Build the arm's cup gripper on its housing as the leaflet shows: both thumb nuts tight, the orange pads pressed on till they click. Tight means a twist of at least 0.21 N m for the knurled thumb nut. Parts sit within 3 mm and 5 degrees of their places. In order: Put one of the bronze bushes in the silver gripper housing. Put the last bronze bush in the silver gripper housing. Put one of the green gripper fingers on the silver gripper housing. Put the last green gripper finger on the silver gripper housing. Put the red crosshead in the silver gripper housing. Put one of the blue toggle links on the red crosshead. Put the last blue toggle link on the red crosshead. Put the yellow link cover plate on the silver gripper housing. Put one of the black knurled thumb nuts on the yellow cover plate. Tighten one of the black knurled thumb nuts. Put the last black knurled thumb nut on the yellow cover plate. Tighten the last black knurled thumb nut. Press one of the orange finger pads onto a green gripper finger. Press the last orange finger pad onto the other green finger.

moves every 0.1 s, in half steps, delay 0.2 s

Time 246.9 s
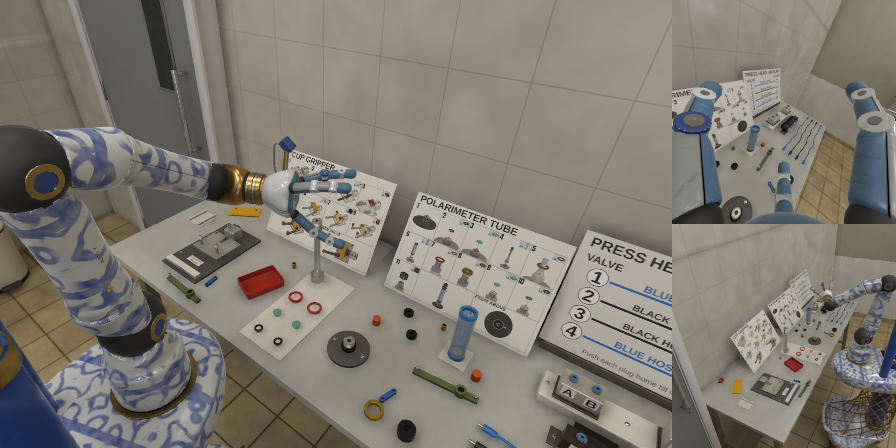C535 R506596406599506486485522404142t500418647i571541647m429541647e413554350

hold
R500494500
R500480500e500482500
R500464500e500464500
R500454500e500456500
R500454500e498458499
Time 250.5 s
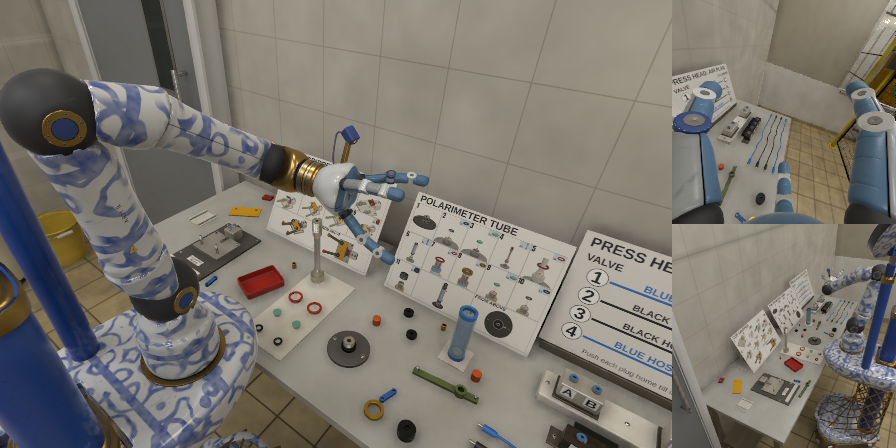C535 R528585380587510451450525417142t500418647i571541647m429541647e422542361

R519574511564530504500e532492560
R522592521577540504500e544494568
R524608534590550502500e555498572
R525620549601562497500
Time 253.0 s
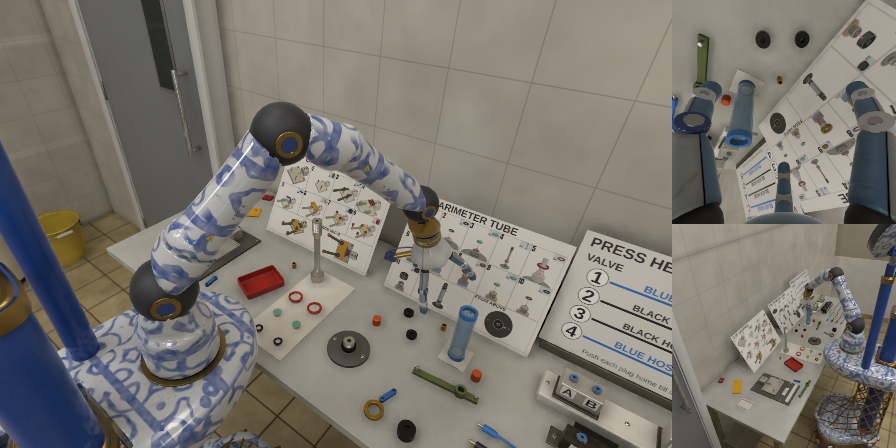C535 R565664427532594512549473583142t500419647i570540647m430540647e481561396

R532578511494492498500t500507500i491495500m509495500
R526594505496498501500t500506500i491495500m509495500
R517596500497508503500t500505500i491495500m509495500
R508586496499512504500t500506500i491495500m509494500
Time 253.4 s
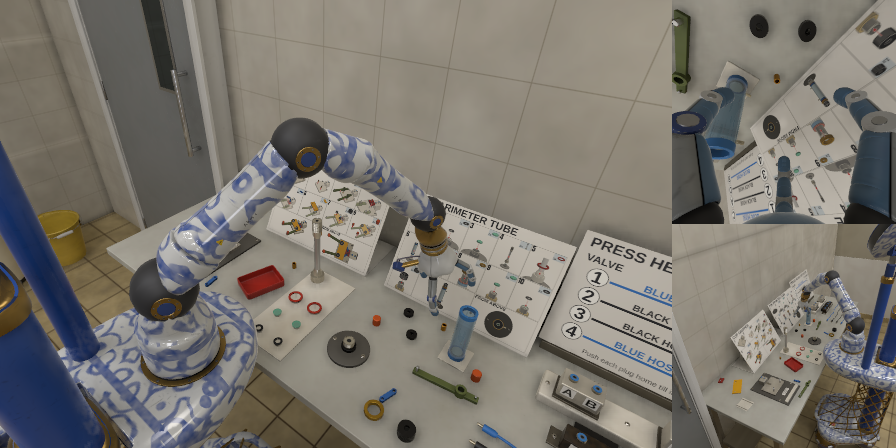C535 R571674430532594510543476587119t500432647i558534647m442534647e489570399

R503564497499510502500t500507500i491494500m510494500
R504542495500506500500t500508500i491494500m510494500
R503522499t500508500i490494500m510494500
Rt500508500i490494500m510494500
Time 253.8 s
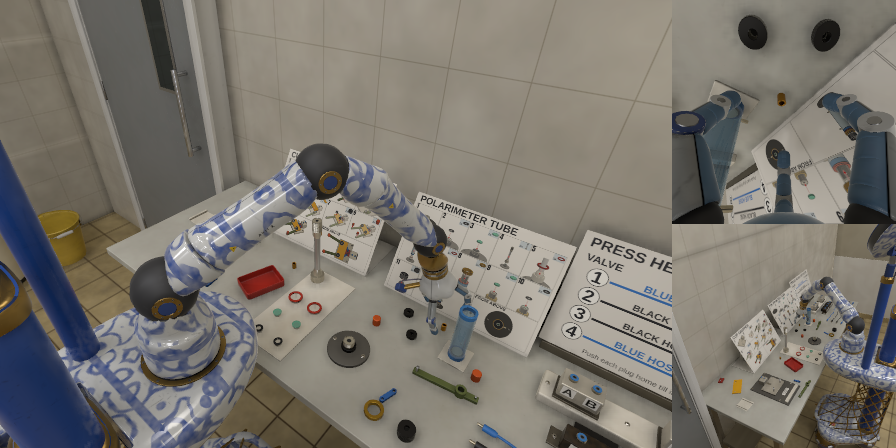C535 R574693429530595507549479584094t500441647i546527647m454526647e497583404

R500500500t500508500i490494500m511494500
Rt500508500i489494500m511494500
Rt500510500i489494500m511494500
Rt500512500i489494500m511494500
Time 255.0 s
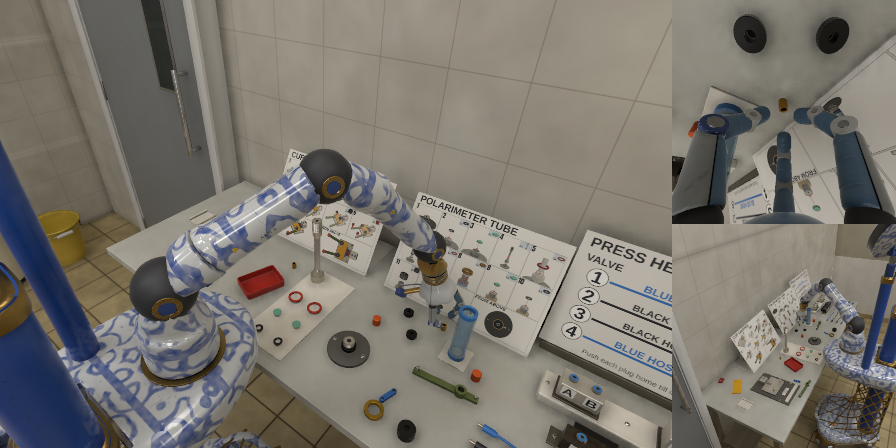C535 R574695429530595507549478584028t500473646i517510645m483510645e497583404

R504516501
R506520500
R508524501
R508526501
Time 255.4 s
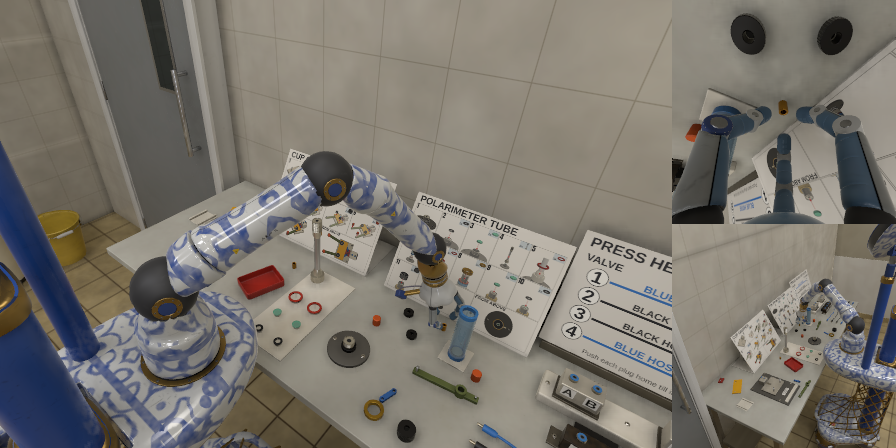C535 R575698429530595507549478584034t500475647i521513646m479513647e498586405

R508522503
R504518501
R504512501
hold
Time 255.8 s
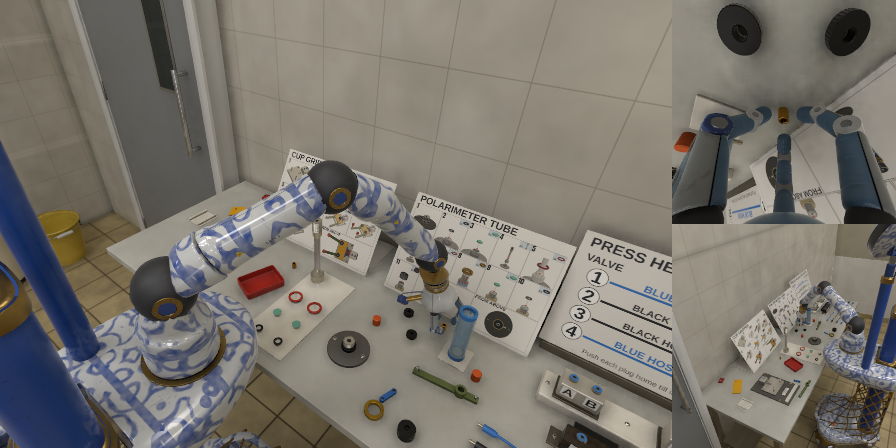C535 R577703430530595507549478584034t500475647i521513646m479513647e500590405

hold
R500500500
hold
hold
R500500500t500505500i496497500m504497500
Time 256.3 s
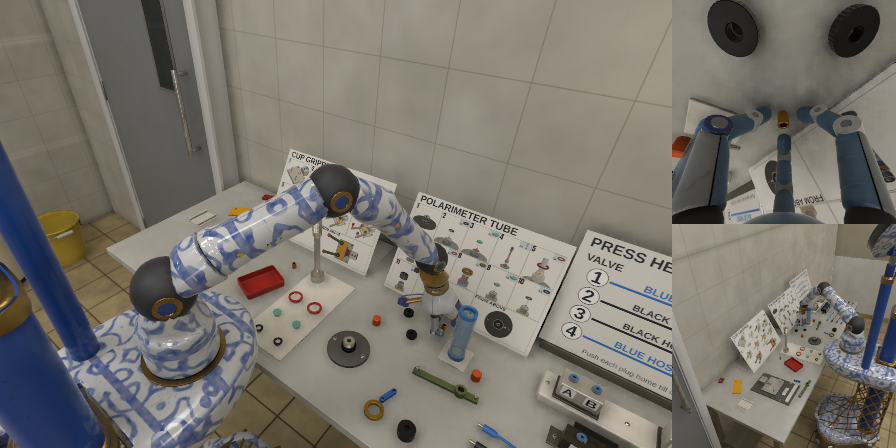C535 R577704430530595507549478584034t500475647i521513646m479513647e501591405

R500502500t500511500i491495500m509494500
Rt500512500i490494500m510494500
R501502498
Rt500505498i494496497m507496497
Rt500509495i488493493m512493493
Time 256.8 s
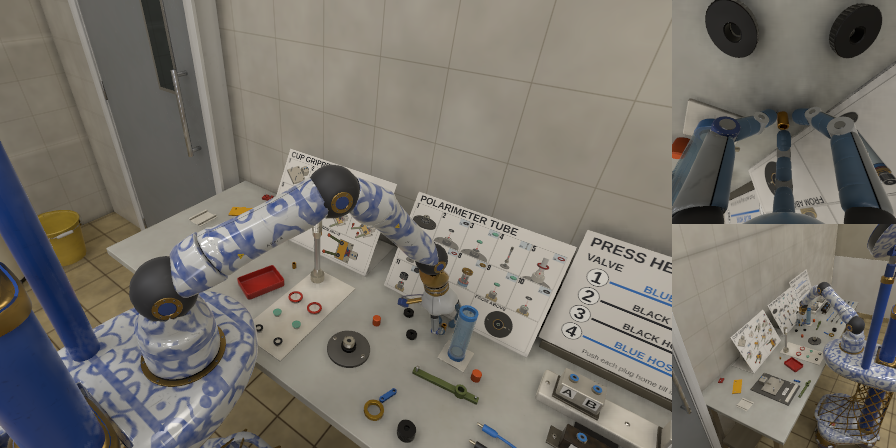C535 R577705430530595507549478584018t500484647i515509647m485508647e501591405

Rt500514492i482490489m518489488
Rt500514492i483490489
hold
Rt500513493m516491490
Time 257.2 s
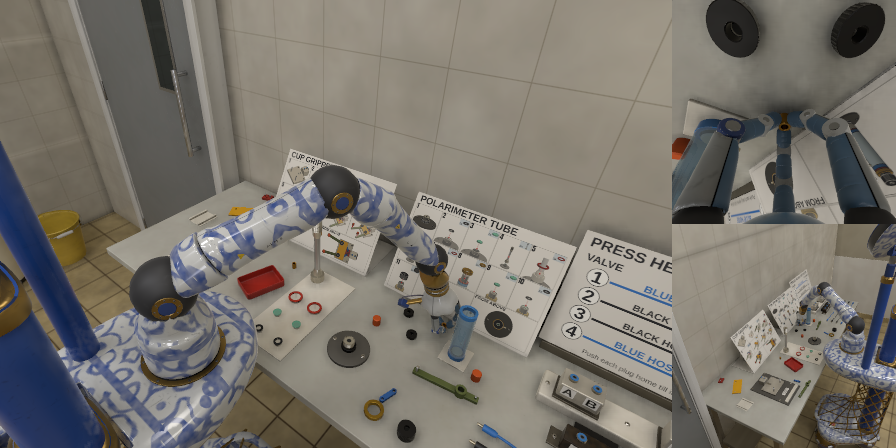C535 R577705430530595507549478584008t500488646i511506645m489506645e501592405

hold
R499494502
R493486502
R478472503501496498500
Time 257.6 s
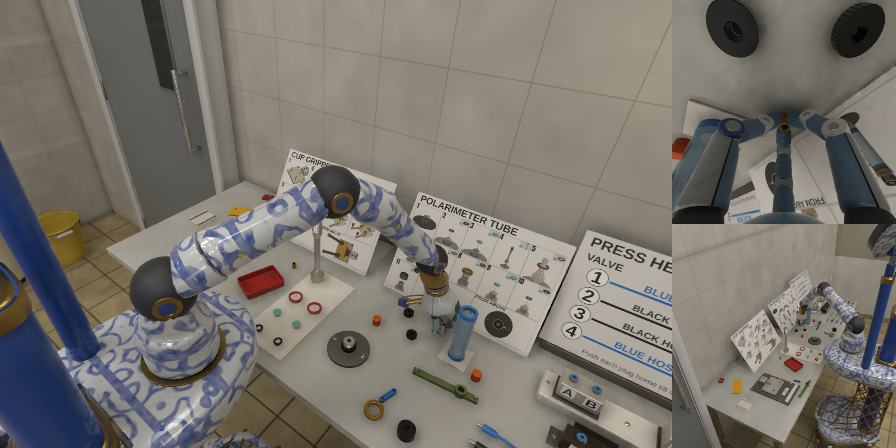C535 R577705430530595507549478584008t500488645i511506645m490506645e501592405

R458458504501490498500
R431446509499484496500
R411442513499478496500
R397444516501476498500
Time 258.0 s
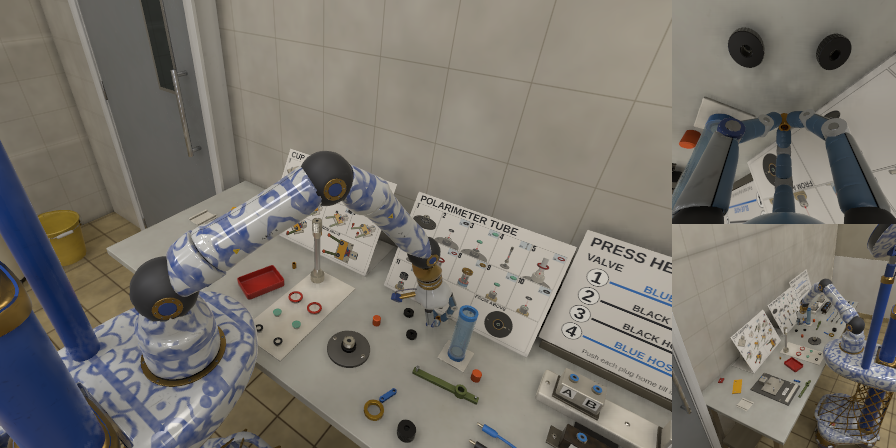C535 R568696431532594509543477587008t500488645i511506645m490506645e495580404

R390448518500474500500
R384452521499474502500
R383454524497476503500
R384458527496478505500
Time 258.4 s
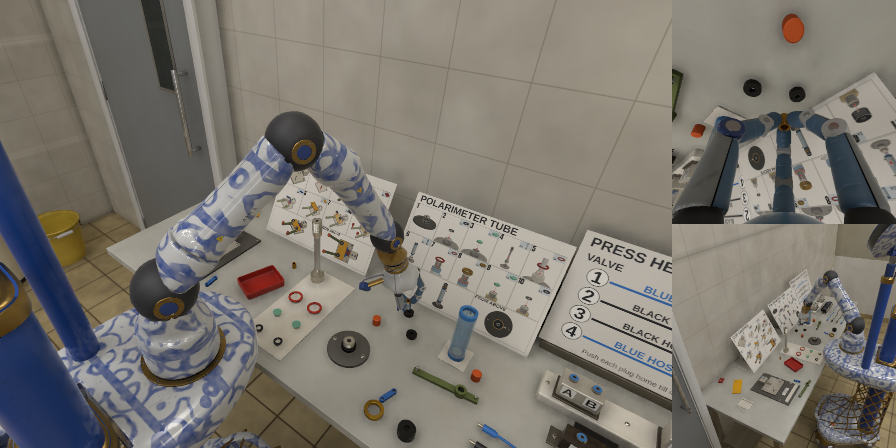C535 R545685435532593515525476594008t500488645i511506645m490506645e481563402

R384462529498478506500
R381466530498480506500
R380470532499482508500
R381476536499484508500
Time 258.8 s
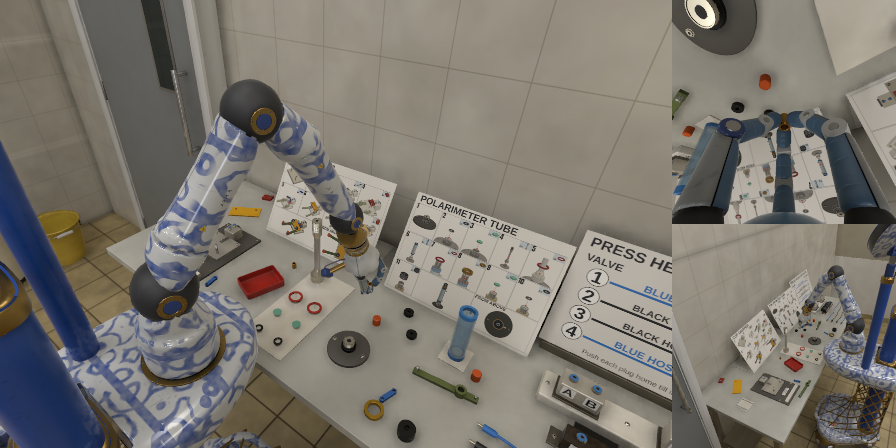C535 R523678440528594518512477597008t500488645i511506645m490506645e469554401

R382480539501486509500
R382484541501486509500
R381486543501486509500
R381490547504486508500
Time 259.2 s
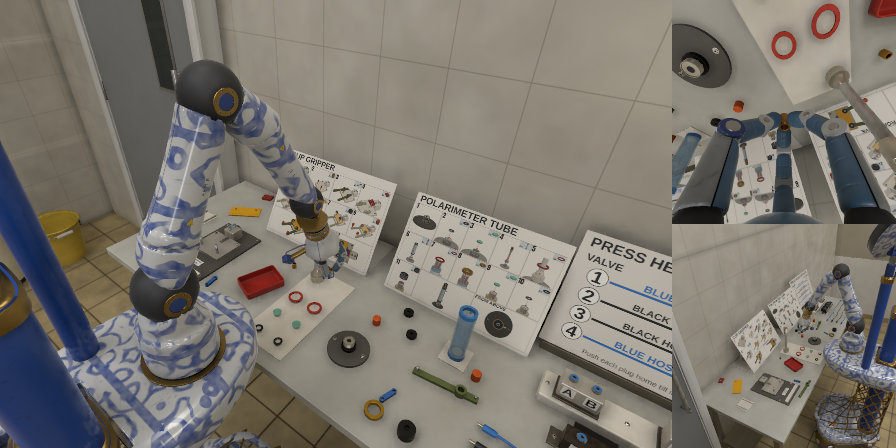C535 R498673448522595521502478597008t500488645i511506645m490506645e454547399

R383494550504486508500
R384500552503482510500
R385504555502480507500
R388508558502478507500
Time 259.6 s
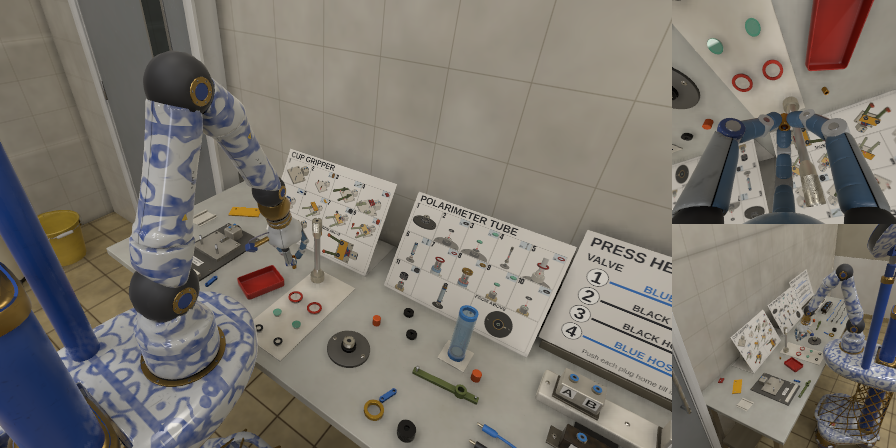C535 R469671459514596526491475597008t500488645i511506645m490506645e442544400

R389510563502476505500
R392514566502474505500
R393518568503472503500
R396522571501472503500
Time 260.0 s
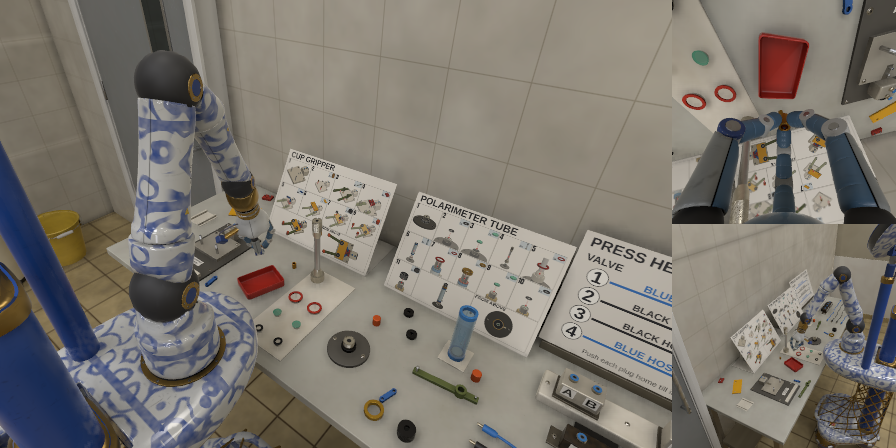C535 R445673472506596528476474593008t500488645i511506645m490506645e436546408

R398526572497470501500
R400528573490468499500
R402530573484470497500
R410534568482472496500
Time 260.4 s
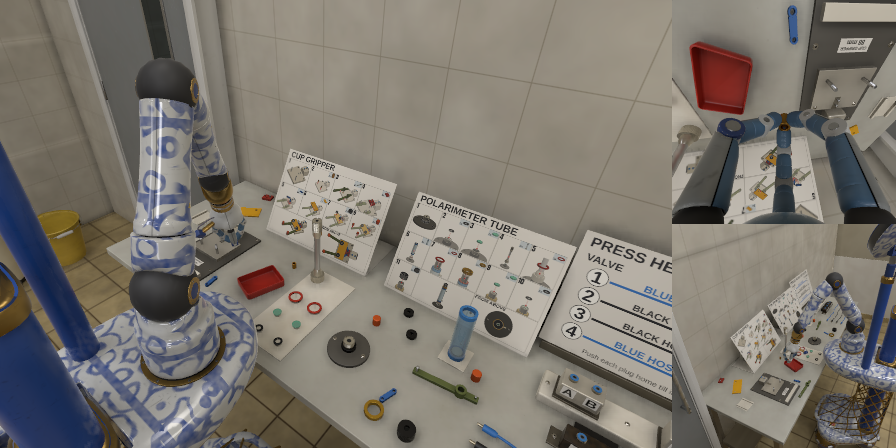C535 R426677485501596527458476588008t500488645i511506645m490506645e432551418

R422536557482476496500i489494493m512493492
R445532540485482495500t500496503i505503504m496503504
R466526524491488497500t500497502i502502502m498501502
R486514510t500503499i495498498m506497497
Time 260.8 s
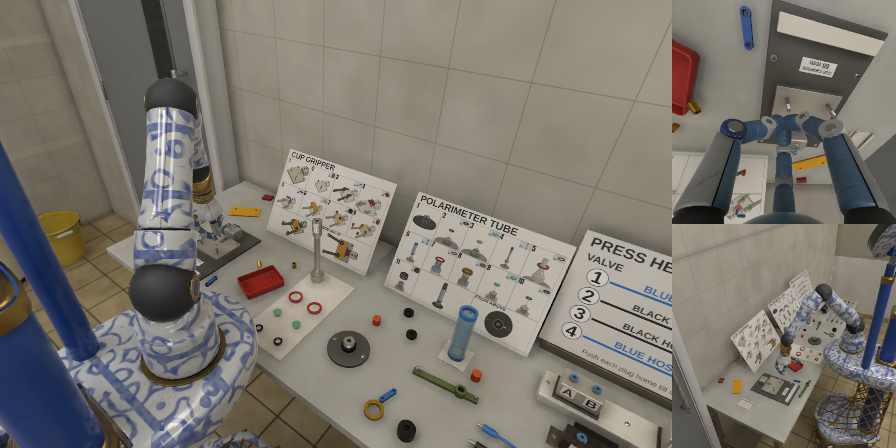C535 R407686499501599512441491580000t500492644i507503643m494503643e424566437

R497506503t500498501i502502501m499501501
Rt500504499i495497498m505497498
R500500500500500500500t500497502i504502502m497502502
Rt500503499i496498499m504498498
